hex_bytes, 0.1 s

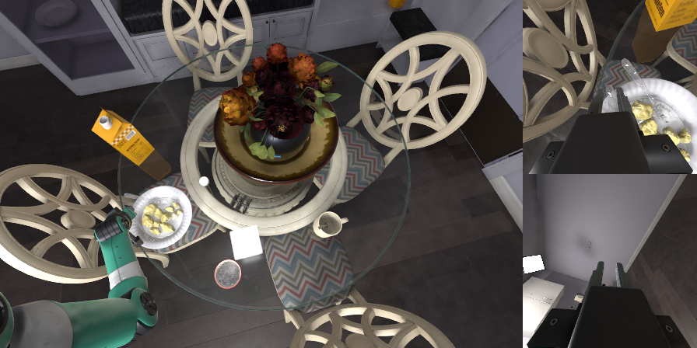R -250 720 -590, -92 0 -39, -10 96 25, 22. L -482 812 166, -39 85 37, 69 0 72, 24. Base. Head 42 69. Camera 861, 0 93 36, 100 0 0

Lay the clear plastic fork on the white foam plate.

800800800800800800B9882C8007BA800800800B2B800800800800800
